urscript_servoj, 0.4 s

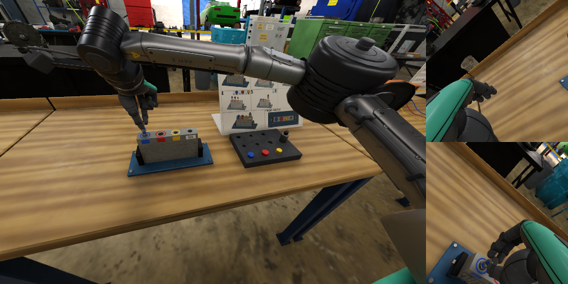R joints 118 12 -90 87 -110 85 -103, 563 69 158, 0 -1 -100, 100 -1 0, 5, tips 15 36 124, 24 56 125, 6 56 125, -10 43 56, -22 42 51. L joints 116 70 -61 109 85 -99 36, 482 303 299, 0 0 -100, -100 0 0, 96, tips 15 12 123, 21 -106 124, 4 -106 125, -13 -107 122, -28 -104 102. Torso joints 180. Base. Head -15 28. Camera 179 -23 384, 74 -23 -64, -25 -97 5
servoj([2.0664, 0.2076, -1.5786, 1.5198, -1.9233, 1.4907, -1.8059]) # right
rq_move(241) # right
set_thumb([0.015, 0.036, 0.124]) # right
set_index([0.024, 0.056, 0.125]) # right
set_middle([0.006, 0.056, 0.125]) # right
set_ring([-0.010, 0.043, 0.056]) # right
set_little([-0.022, 0.042, 0.051]) # right
servoj([2.0299, 1.2214, -1.0679, 1.8967, 1.4864, -1.7362, 0.6352]) # left
rq_move(0) # left
set_thumb([0.015, 0.012, 0.123]) # left
set_index([0.021, -0.106, 0.124]) # left
set_middle([0.004, -0.106, 0.125]) # left
set_ring([-0.013, -0.107, 0.122]) # left
set_little([-0.028, -0.104, 0.102]) # left
set_torso([0.180])
set_base([0.000, 0.000, 0.0000])
set_head([-0.2622, 0.4888])

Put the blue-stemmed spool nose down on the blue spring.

servoj([2.0373, 0.2157, -1.6050, 1.5472, -1.9539, 1.4662, -1.7747]) # right
rq_move(255) # right
set_thumb([0.015, 0.045, 0.122]) # right
set_index([0.023, 0.051, 0.124]) # right
set_middle([0.005, 0.051, 0.123]) # right
set_ring([-0.011, 0.043, 0.056]) # right
set_little([-0.021, 0.041, 0.051]) # right
set_base([0.000, 0.000, -0.0005])
